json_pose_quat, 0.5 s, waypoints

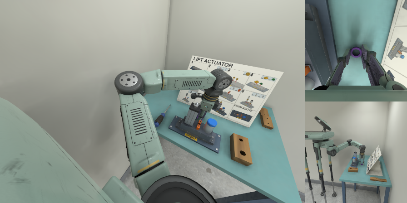R 686 14 19, 0 0 -100, 100 1 0, 30. Base. Camera 226 45 484, 62 40 -68, 54 -84 0
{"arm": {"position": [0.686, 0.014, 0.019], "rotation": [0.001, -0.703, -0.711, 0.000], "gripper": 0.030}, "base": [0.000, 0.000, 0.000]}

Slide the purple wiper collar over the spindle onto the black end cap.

{"arm": {"position": [0.662, 0.023, 0.170], "gripper": 0.000}}
